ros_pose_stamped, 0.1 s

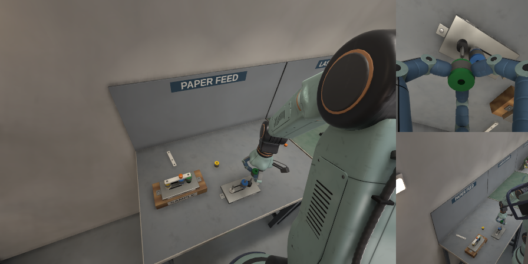R 337 -159 980, 1 0 -100, -7 100 0, 27, tips 0 -22 131, 19 10 130, -17 10 130. Base. Camera 50 187 1571, 71 -20 -67, -27 -96 0
pose: {position: {x: 0.3372, y: -0.1593, z: 0.9805}, orientation: {x: -0.035, y: 0.999, z: 0.000, w: 0.003}}
gripper: {position: 0.0266}
thumb: {thumb_x: 0.0000, thumb_y: -0.0225, thumb_z: 0.1310}
index: {index_x: 0.0188, index_y: 0.0100, index_z: 0.1305}
middle: {middle_x: -0.0173, middle_y: 0.0103, middle_z: 0.1305}
base: {forward: 0.0000, left: 0.0000, turn_left: 0.000}

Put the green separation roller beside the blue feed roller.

pose: {position: {x: 0.3384, y: -0.1587, z: 0.9695}, orientation: {x: -0.035, y: 0.999, z: -0.001, w: 0.003}}
gripper: {position: 0.0117}
thumb: {thumb_x: 0.0000, thumb_y: -0.0114, thumb_z: 0.1240}
index: {index_x: -0.0002, index_y: 0.0020, index_z: 0.1175}
middle: {middle_x: -0.0002, middle_y: 0.0003, middle_z: 0.1175}
base: {forward: -0.0001, left: -0.0001, turn_left: 0.000}
